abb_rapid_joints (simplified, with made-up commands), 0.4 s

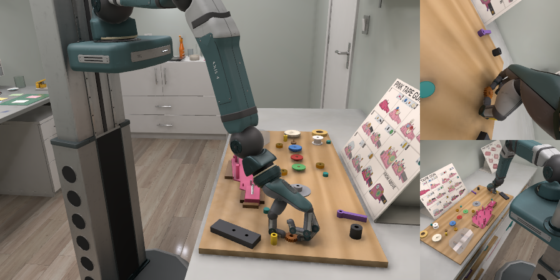R joints 20 81 79 -22 -32, 648 -216 14, 4 -36 -93, 100 10 1, 12, tips 17 27 106, 17 65 107, 6 44 74. Torso joints 836. Base. Camera 771 -843 493, -41 84 -36, 90 43 -3
MoveAbsJ [19.7,81.4,78.6,-22.1,-32.4], v10, fine, tool0;
g_MoveTo 12.5;
Set_thumb [17.4,27.1,106.0];
Set_index [17.5,65.4,107.3];
Set_middle [5.9,43.6,74.4];
Set_torso [835.8];
Set_base [0.0,0.0,0.0];

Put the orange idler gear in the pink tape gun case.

MoveAbsJ [19.7,81.0,79.2,-22.0,-32.6], v10, fine, tool0;
g_MoveTo 0.0;
Set_thumb [18.1,33.2,104.0];
Set_index [18.5,59.5,105.1];
Set_middle [5.9,43.6,70.6];
Set_base [-0.2,0.0,0.0];
